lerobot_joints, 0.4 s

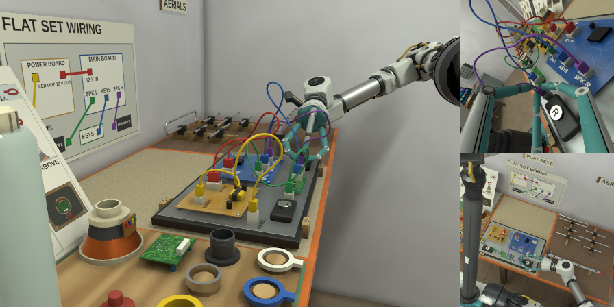R joints 59 92 -66 126 -26 50 -110, 424 -125 803, -3 93 -37, 16 -37 -92, 13, tips 0 -16 199, 13 7 199, -8 3 199. Torso joints 118. Base. Camera 315 671 1042, 32 -90 -29, -94 -34 1
{"j1.pos": 59.1, "j2.pos": 92.5, "j3.pos": -66.0, "j4.pos": 126.4, "j5.pos": -26.0, "j6.pos": 49.8, "j7.pos": -110.1, "grip.pos": 8, "thumb_x.pos": 0.0, "thumb_y.pos": -15.6, "thumb_z.pos": 199.2, "index_x.pos": 13.2, "index_y.pos": 7.1, "index_z.pos": 199.4, "middle_x.pos": -7.7, "middle_y.pos": 3.4, "middle_z.pos": 198.7, "t1.pos": 117.7, "forward.pos": 0.0, "left.pos": 0.0, "turn_left.pos": 0.0}

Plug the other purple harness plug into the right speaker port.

{"j1.pos": 59.4, "j2.pos": 92.8, "j3.pos": -65.7, "j4.pos": 126.6, "j5.pos": -25.9, "j6.pos": 50.0, "j7.pos": -109.6, "grip.pos": 0, "thumb_x.pos": 0.0, "thumb_y.pos": -18.1, "thumb_z.pos": 199.8, "index_x.pos": 1.2, "index_y.pos": 4.5, "index_z.pos": 197.1, "middle_x.pos": 0.4, "middle_y.pos": 5.8, "middle_z.pos": 198.0, "t1.pos": 117.6, "forward.pos": -0.1, "left.pos": -0.1, "turn_left.pos": 0.0}
